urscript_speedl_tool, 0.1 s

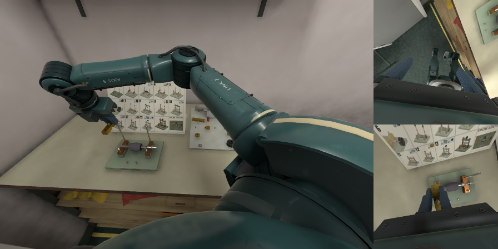R -288 296 374, 1 91 41, 100 1 -5, 18. L -316 162 1, 0 100 0, 74 0 67, 110. Base. Head -42 40. Camera 1327, 0 64 77, 100 0 0

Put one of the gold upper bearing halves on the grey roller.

speedl(in_tool([0.025, 0.000, 0.034, -0.01, 0.09, 0.00]), a=5) # right
rq_move(255) # right
speedl(in_tool([0.000, 0.000, 0.000, 0.00, 0.00, 0.00]), a=5) # left
rq_move(0) # left
set_base([0.000, 0.000, 0.00])
set_head([0.00, 0.00])
